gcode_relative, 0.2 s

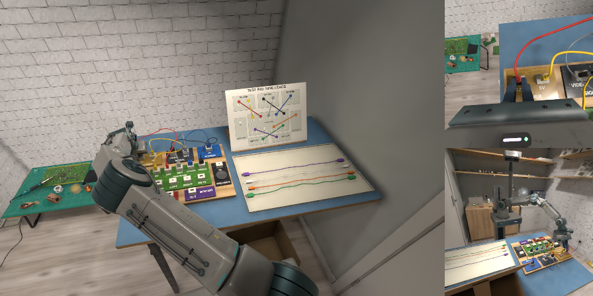R 774 302 874, 54 -4 -84, -9 -100 -1, 11. Base. Head -16 43. Camera 2 127 1550, 71 -20 -68, -28 -96 0

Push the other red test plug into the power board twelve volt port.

G91 G1 X-0.2 Y0.0 Z-5.6 A0.0 B0.0 C0.0 S0.0
